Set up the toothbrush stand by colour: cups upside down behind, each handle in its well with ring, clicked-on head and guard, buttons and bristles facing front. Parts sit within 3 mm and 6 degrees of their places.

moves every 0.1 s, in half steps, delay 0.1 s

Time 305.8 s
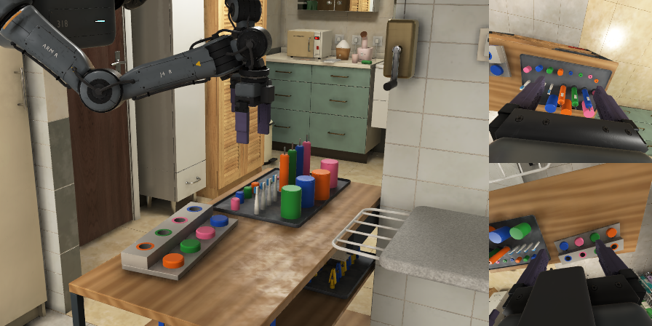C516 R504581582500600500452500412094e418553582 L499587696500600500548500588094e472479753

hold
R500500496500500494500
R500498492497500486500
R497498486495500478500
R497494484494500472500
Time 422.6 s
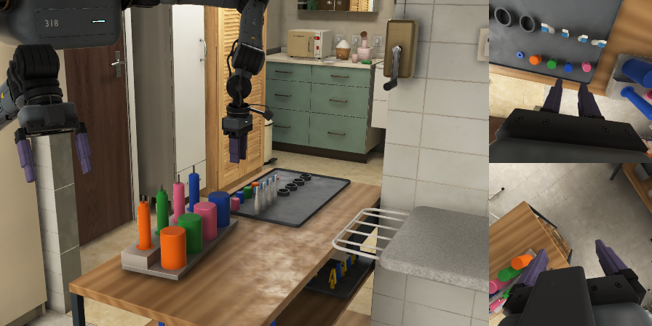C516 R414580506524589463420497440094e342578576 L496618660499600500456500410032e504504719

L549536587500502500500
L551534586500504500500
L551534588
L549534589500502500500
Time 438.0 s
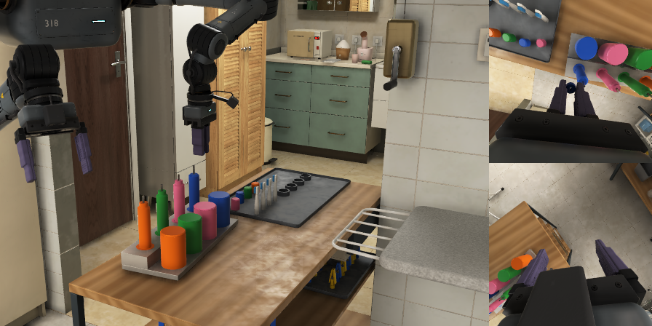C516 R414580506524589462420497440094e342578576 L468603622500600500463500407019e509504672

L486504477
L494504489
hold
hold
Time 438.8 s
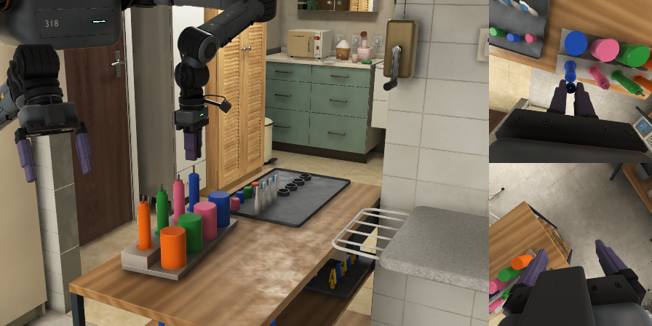C516 R414580506524589462420497440094e342578576 L466605618500600500463500407019e508506668

L500518500
L500516500
L500514500
L500508500
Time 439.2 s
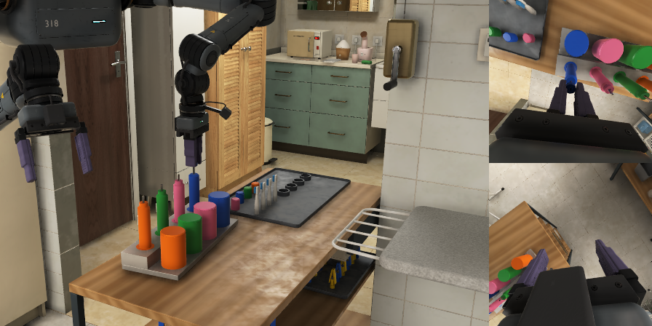C516 R414580506524589462420497440094e342578576 L466609618500600500463500407019e508509668

hold
hold
L500514500
L500526500
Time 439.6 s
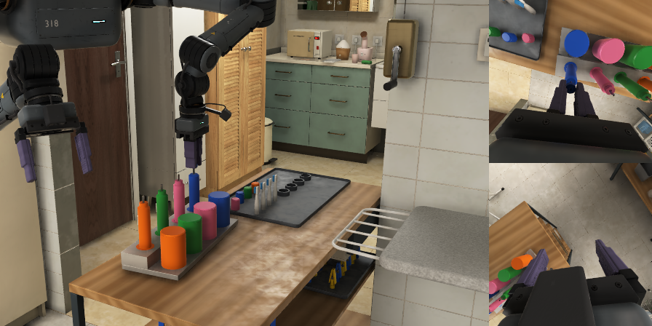C516 R414580506524589462420497440094e342578576 L466611618500600500463500407019e508510668

L499522498
L500514500
hold
hold
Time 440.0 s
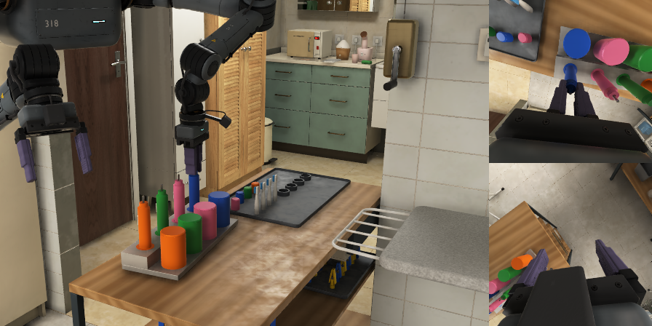C516 R414580506524589462420497440094e342578576 L466614618500600500463500407019e507512668

hold
L500500500500500500509
hold
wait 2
L500486500
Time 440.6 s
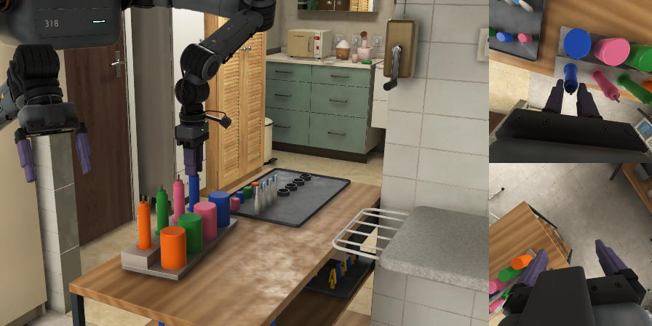C516 R414580506524589462420497440094e342578576 L466614618500600500463500407028e508512668

L500460500500502500500
L510434503500504500500
L522416509500504500500e513436527
L544434519500504500500e513438544
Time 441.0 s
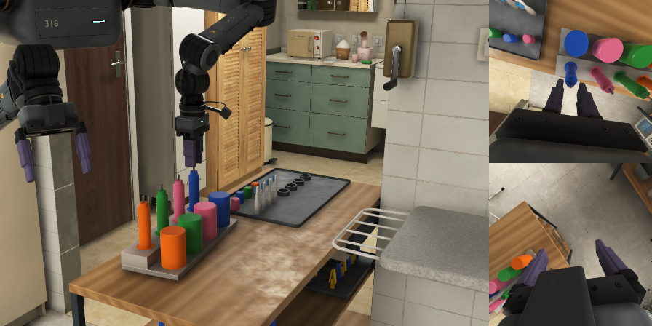C516 R414580506524589462420497440094e342579576 L467604618500600500461500408028e509503671

L567474530500506500500e509466563
Re501498502 L581518538500506500500e507494571
L581548538500504500500
L576562536500504500500
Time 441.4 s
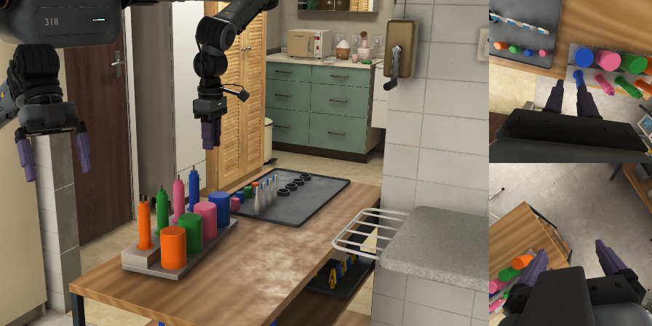C516 R414581506524589463420497440094e342578576 L482601625500600500458500409028e511500685

L574564532500506500500
L574566532500506500500
L572568532500504500500
L563562529499504498500
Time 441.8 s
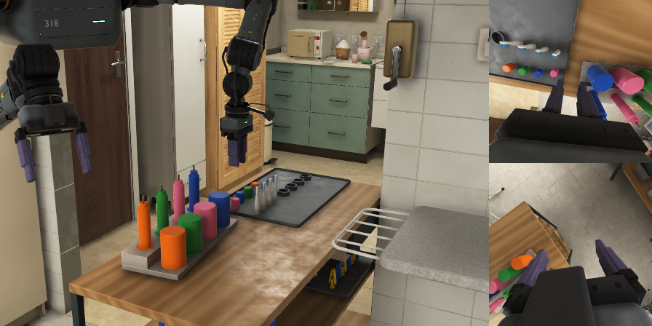C516 R414580506524589462420497440094e342578576 L496613631500600500455500411028e511504692

L548550522499504498500
L530536515
L517524507
L508516504
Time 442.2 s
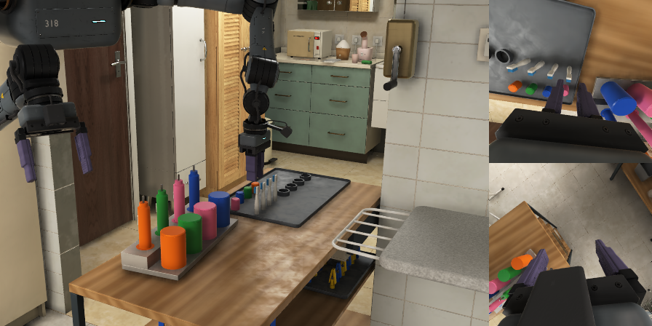C516 R414580506524589462420497440094e342578576 L507625637500600500453500412028e510509694

hold
hold
hold
hold
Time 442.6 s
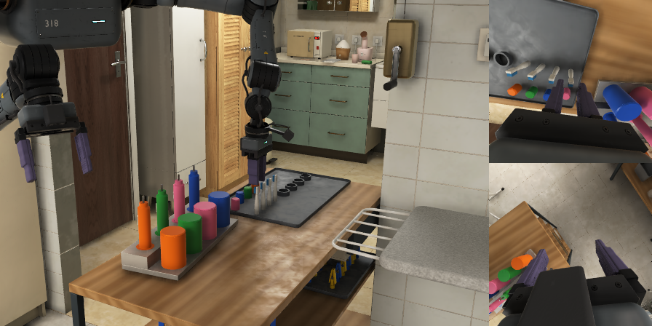C516 R414580506524589462420497440094e342578576 L508627637500600500452500412028e510510694

L501516497500502500495e501502489
L501532497
L497536499
L498532501
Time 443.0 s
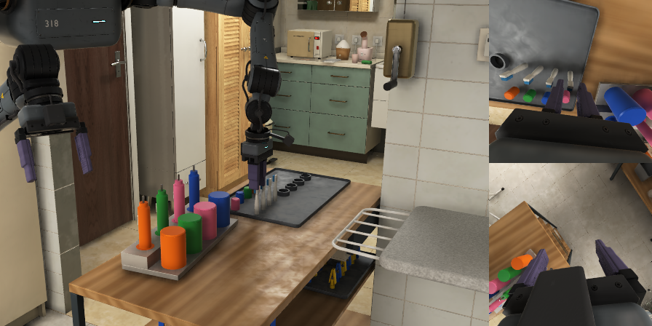C516 R414580506524589462420497440094e342578576 L508632636500600500452500412024e509512691

L500522500
L500514500
hold
hold
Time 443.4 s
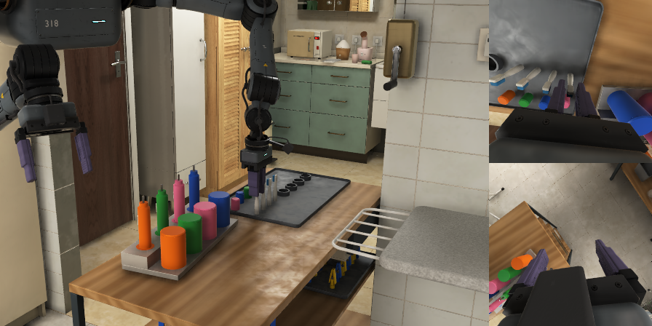C516 R414580506524589462420497440094e342578576 L508636637500600500452500412023e509514690

L502500499
hold
L500500500500500500477
hold
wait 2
